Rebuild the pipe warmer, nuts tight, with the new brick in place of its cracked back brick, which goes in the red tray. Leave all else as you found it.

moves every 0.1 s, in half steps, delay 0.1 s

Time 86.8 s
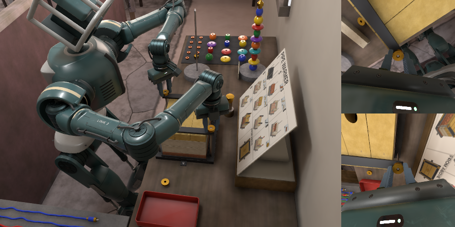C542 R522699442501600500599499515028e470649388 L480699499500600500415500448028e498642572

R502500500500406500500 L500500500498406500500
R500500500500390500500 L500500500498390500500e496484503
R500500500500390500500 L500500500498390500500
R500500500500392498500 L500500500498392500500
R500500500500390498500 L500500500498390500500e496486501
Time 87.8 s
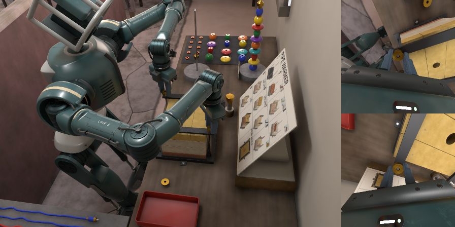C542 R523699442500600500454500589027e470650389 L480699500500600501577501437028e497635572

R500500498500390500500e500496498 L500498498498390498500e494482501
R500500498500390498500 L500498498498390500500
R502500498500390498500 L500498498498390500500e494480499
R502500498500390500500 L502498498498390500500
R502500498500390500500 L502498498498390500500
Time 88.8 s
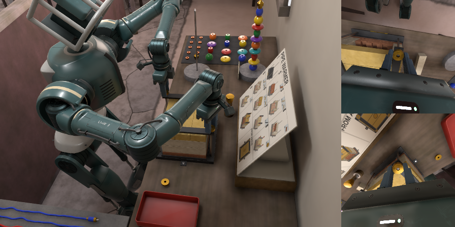C542 R522699443500600500445500416027e470651388 L480699499500600500518500598027e494626571

R502500498500390498500 L500500498498390500500
R502500500500390500500 L500500498498390502500e491478494
R502500500500396500500 L500498498498396502500
R502496500500436500500 L500494498500436500500
R502494500500478500500 L500492498500478500500
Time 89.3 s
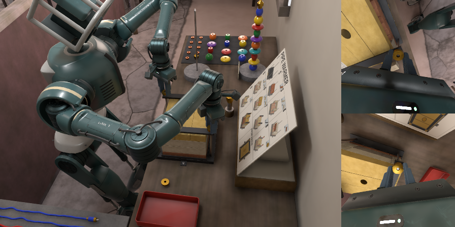C542 R522699442500600500539500408027e470652388 L480699500500600500428500570027e491620570

R502494500
hold
hold
R500486500 L500480500
R500474500 L500464502500508500500
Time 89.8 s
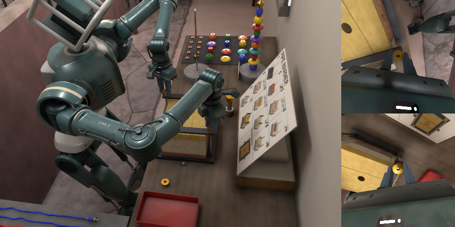C542 R522698442500600500543500410027e470651389 L480698499500600500426500567027e491619570

R499470496 L505470513500530500500
R496476493500502500500 L511486526500556500500
R491486486500506500500 L518498539500580500500
R485496477500510500500 L522508547502596500500e488536551
R478504464500514500500 L522510549502604500500e484536552
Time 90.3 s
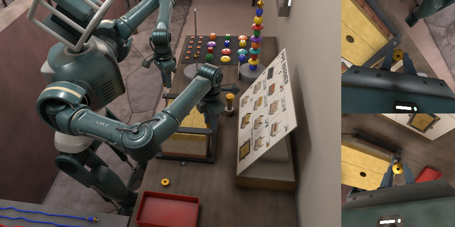C542 R521692440500600500540500408027e469649387 L483693506500600499465500594027e488623578

R470510453500516500500 L522510547502606498500e482538551
R466514442500520500500 L522510549502606498500e477538550
R463514438500522502500 L522510549502606500500e475536546
R462516436500522502500 L522512547502606500500e474534542
R463518438500522500500e448504454 L519514545502606500500e475532538
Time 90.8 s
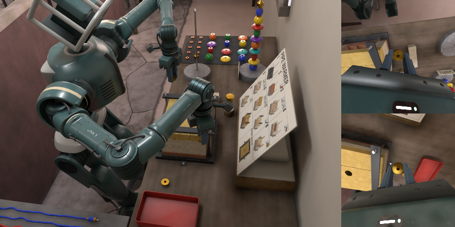C542 R512696425500600500523500403027e460651375 L489696519499600500560501580027e482633592

R468524445500522500500 L519518541502604498500e476530531
R472532453500522500500 L518524537502606498500e477528529
R478544464498522502500 L515530534502606500500e480524522
R484552473498520502500 L514534530502606500500
R490560482500520500500 L511540522502606500500
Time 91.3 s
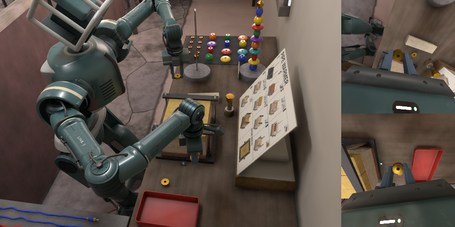C542 R505705412500600500502500400027e447654365 L494702529500600500600500493027e476641601

R496568489500520498500 L508546517502606500500
R499574496500518500500 L504554511502606500500
R500576500500518500500 L503562505502606500500e505516497
R500574502500516500500 L502566502500606500500e507514496
R500572500500514500500 L500566500500604500500e511516492
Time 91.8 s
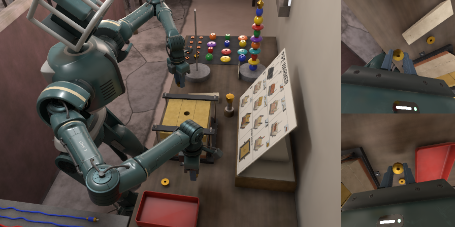C542 R504724410500600500484500401027e445661364 L495717532500600500548500412027e475648603

R502562500 L498570500502598500500
R500550500 L500572500502586500500
R500532500 L500566500500552500500
R500522500 L500556500500518500500
R500516500 L500538500
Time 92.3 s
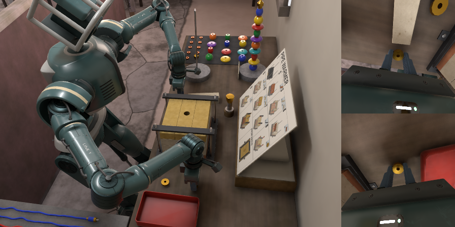C542 R504738410500600500480499402027e446668365 L495735532500600500479500402027e478653601

R500512500 L500522500
R500506500 L500510500
R500506500500502500500
hold
hold
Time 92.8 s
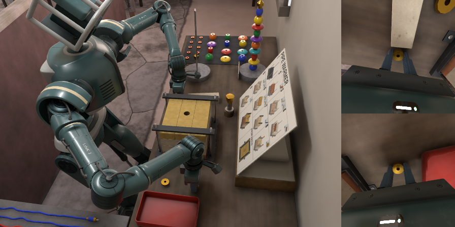C542 R504739410500600500479500402027e446668365 L495739532500600500479500402027e480655600

R502500500 L502500500
hold
hold
hold
L500500500
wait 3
R500500500500500500513 L500500500500500500513
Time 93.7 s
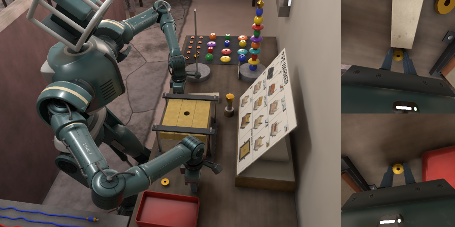C542 R504739410500600500479500402027e446668365 L495739532500600500480500402027e480655600

hold
hold
hold
hold
R500490500 L500490500
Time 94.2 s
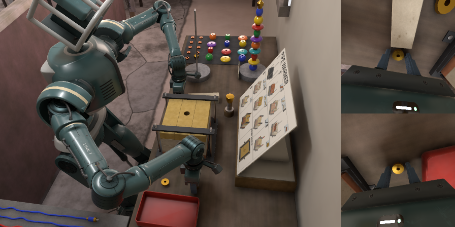C542 R504739410500600500479500402040e446668365 L495739532500600500480500402040e480655600

R498472500 L500474500
R498448500 L500452500
R498428500 L498432500
R500412500 L500414500
R498402500500498500500 L500406500
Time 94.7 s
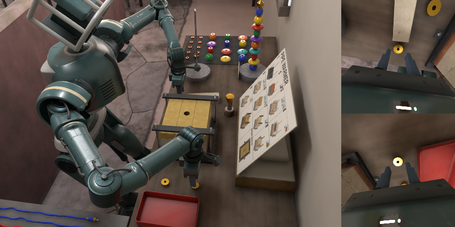C542 R504727410500600500479500402040e445664364 L495727532500600500480500402040e477652602

R498396500 L498400500
R498396500 L498398498e487464507
R500396500 L500400498e491464504
R500398502 L500400498e492464502
R496410511 L500408492
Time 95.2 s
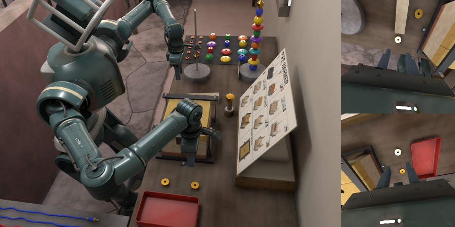C542 R504698410501600500479500402040e445654363 L495699532501600500479500402040e473644604

R491428524 L502422481498500502500
R486450540 L505442464
R481468559500500500503 L507462445500500500503
R477484576e530478525 L508478427
R471494590 L510490410
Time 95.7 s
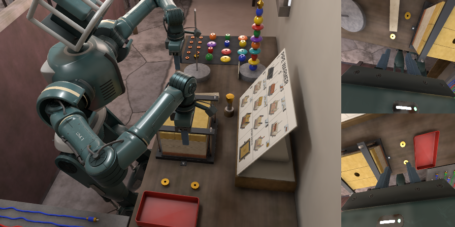C542 R500683421501600500479500402043e450647367 L496683523500600500479500402043e478634597

R469500596 L511498402e556464413
R469502596 L511502402e549468410
R472500583 L509500416e537480423
R479500566 L507500435e527490441
R488500539 L504500460e513492465
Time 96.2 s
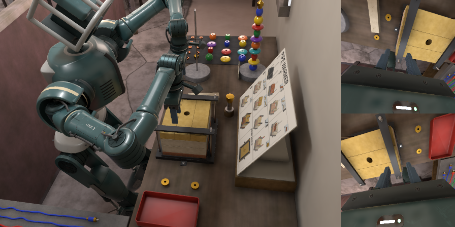C542 R492682445501600499479500402043e461642377 L499682499500600501479501402043e492626575

R495500515
L502500498
hold
hold
hold
R510518498500500500497 L508518498500500500497
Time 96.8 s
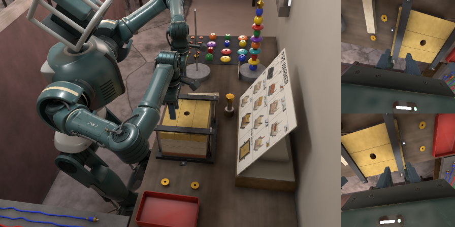C542 R491682449501600500479500402043e463642380 L499682495500600500479500402043e494625570

R520538496500500500492 L518538496500500500492
R527556494 L526556497
R529564494 L530566496
R522562496 L522564498
R512554498 L510554498
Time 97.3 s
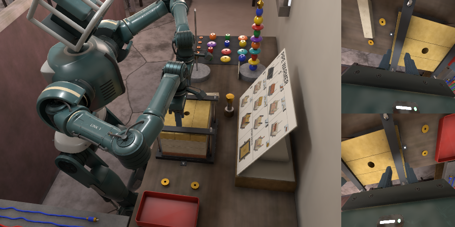C542 R496693448500600500479500402035e464648380 L504693494500600500480500402035e496631569

R504540499 L502540500
R500526500 L500526500
R498512500 L500514500
hold
hold
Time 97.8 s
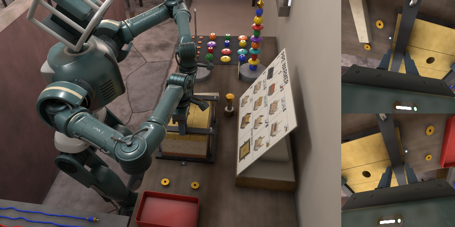C542 R497703448500600500480500402035e464653380 L505703494500600500479500402035e498636568

hold
R500500500500500500475 L500498500500500500475
hold
hold
hold
hold
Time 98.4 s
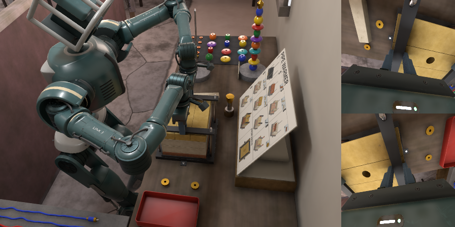C542 R497703448501600500480500402026e464653380 L505703494500600500479500402025e498636568

hold
R500494500 L500494500
R500484500 L500484500e496486501
R500472500 L500474500
R500468500 L498470500
R500470500 L498468500
R500470500 L500470500
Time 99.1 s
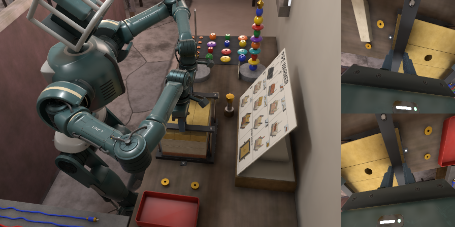C542 R497699447500600500480500402026e464651380 L505699494500600500479500402025e497633568

R498478500 L500476500
R500490500
R500496500
hold
hold
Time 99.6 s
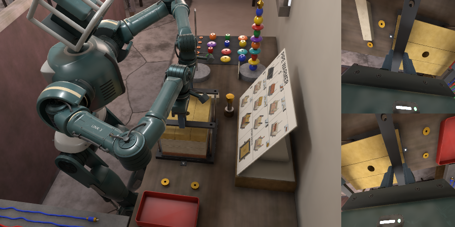C542 R498695447500600500479500402026e464649380 L505694494500600500479500402025e497631569

R497490496 L501490506
R496484489 L504484518500498500500
R493488477 L506486542
R490494463 L509494565500496500500
R484498444 L514498587500494500500e462512575
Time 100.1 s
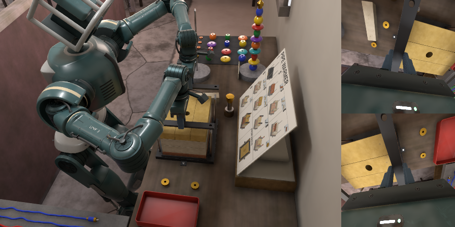C542 R496693444501600500480500402026e463648378 L506692500500600500481500402025e495631573

R480498431 L518498600500494500500e452514583
R482498430 L518498607500494500500e445522583
R484502442 L518498609502494500500e442522575
R487510458 L518498609502494500500
R492520471 L519498604502494500500
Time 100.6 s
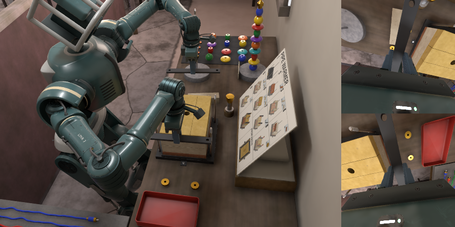C542 R492693427501600500479500402026e450650367 L511693528500600500486500401025e481637595

R497538484 L516502591
R499552494 L512510571500496502500
R500566498e497520496 L507526545
R500576498 L505544524
R500580500 L502568510
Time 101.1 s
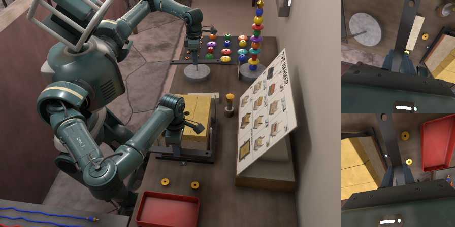C542 R491708424500600500480500402026e446655364 L515697547500600500489500401025e469644607

R500582500 L500590502
R500582500 L500602500e511518494
R500578500 L500604500e513516493
R500570500 L500602500502500498500e515520493
R500560500500502500500 L500598500e520522488
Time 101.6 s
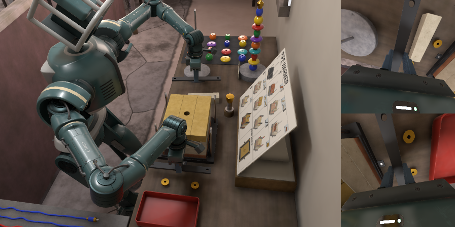C542 R491730424500600500480500402026e446664365 L515723548499600500489500401025e471649606

R500542500 L500576500500500500500
R500526500 L500550500
R500516500 L500530498
R500512500 L500520500
R500506500 L500510500
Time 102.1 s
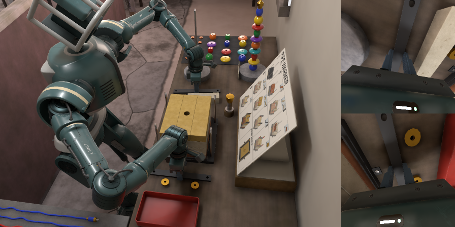C542 R491740424500600500479500402026e446669366 L515740547500600500490500401025e475654604

hold
hold
R500498500 L500498500
hold
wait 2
R500500500500500500514 L500500500500500500514
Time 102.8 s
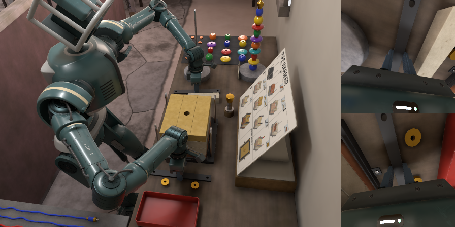C542 R491740424500600500479500402026e446670366 L515740547500600500490500401025e475654603

hold
hold
hold
R500496500 L500494500
R500486500 L498480500
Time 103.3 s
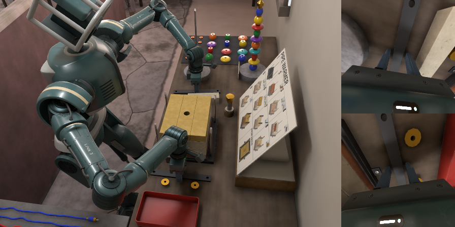C542 R491740424500600500479500402040e446670366 L515740547500600500490500401039e475654603

R500474500500500500495 L498462500500500500488
R498460500 L498444500
R498450500500500500486 L500430500500500500478
R500446500 L500426498
R498446500500500500488 L500430492500500500488
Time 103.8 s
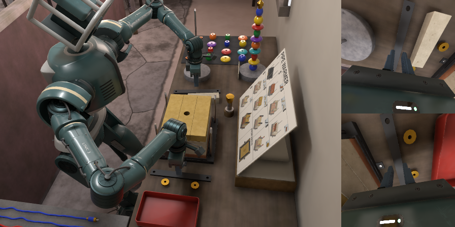C542 R491730424501600500479500402024e446666365 L515726548500600500490500401015e472652606

R500444500 L502438479
R502444502500500500493 L505448464500498500494e523476481
R509450504500502502500 L509462445e538470468
R516456507500504502494 L510476429500498502500e552476455
R527464513500508500500 L511486412498496502500e561480441
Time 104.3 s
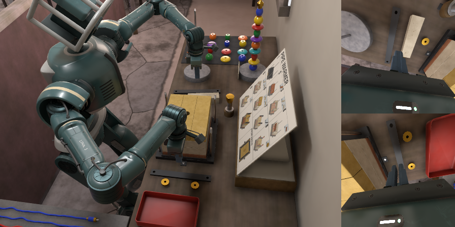C542 R493716425500600500478500402002e446660364 L516712538500600500490500400000e475646602

R537474519500512500500 L511492404498496500500
R548482523500514500500 L512494400
R552486526500516500500 L513494401500498500500
R549490529500514500500 L512494408500496500500
R541494528500508500500 L510496420
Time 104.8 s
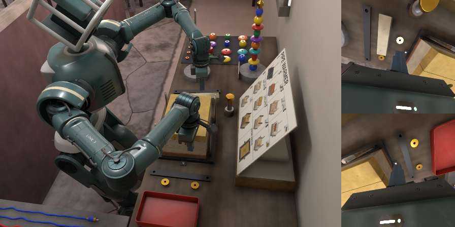C542 R504710430500600500466500406000e456658371 L519710512500600501493501400000e492642583

R528496525500504498500 L510498441
R516498517 L509498463498500498500
L505498485
R502500502 L501500496
hold
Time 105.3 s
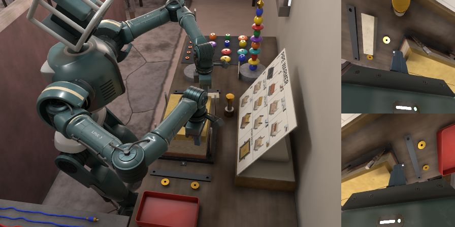C542 R510709435501600500463500407000e462657377 L521709501500600500495500400000e498641571

hold
R499500506500480500500 L499500494500516500500
R500502510500466500500 L495500487500530500500
R503502514500474500500 L497500484500524500500
R503500514 L497500486e503492487
R503500514 L497500486
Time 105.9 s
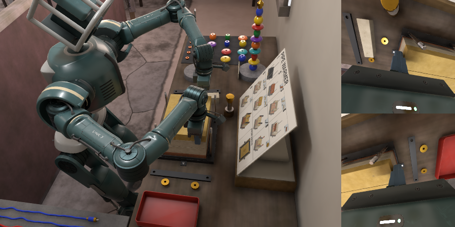C542 R510709437501600500479500402000e463657378 L521709498500600500480500402000e499642570

R503500514 L497500486
L497500486
hold
hold
R505490513 L499490486
R507478513 L501478485
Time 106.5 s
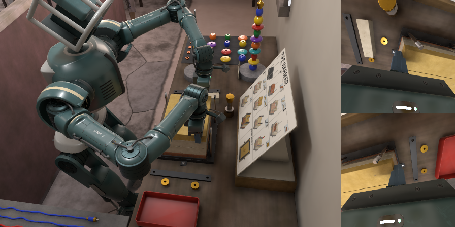C542 R510709438500600498479498402000e464657379 L521709498500600501480501402000e499640568

R505456513 L501456485
R501442514 L495442487
R495444515 L489444488
R487458517 L483456489
R469474521e495486495 L464474493
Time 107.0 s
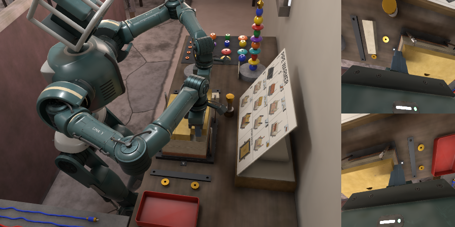C542 R510699438500600498479498402000e464653380 L521699498500600502480502402000e498636568

R448488525e490488490 L442486498
R430496529 L425494503
R422498530 L417496505e486490523
R419498531 L415496503e486486521
R421500531 L417498503e488490521
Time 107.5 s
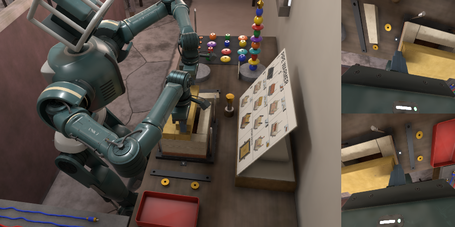C542 R496696441500600498479498402000e460650376 L506696501501600502480502402000e495634574

R438502527 L433502501
R460506523 L454506497
R479516519 L476516491
R493522516 L489522488
R501520514 L495518487
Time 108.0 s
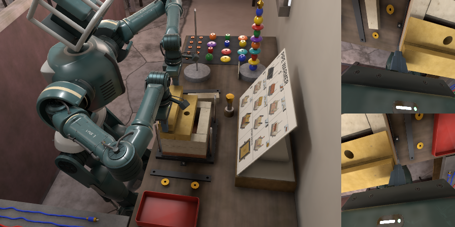C542 R481698444500600498480498402000e458651374 L492698504501600502480502402000e493633578

R503514514 L497512486
L497504486
hold
hold
R500502500 L500500500
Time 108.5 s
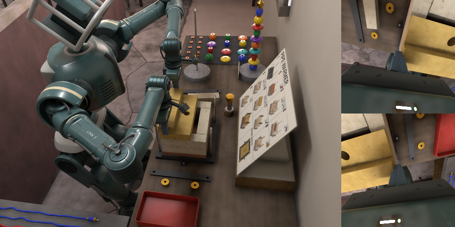C542 R481701444500600498480498402000e458653374 L491701504500600502480502402000e494635577

R497502486 L505502513
R501504475502504500500 L511504524498498500500
R511508473500506500500 L519508523500494500500
R530518478500510500500 L537518509500490500500
R547526482500516500500 L552526495500486500500e509508492
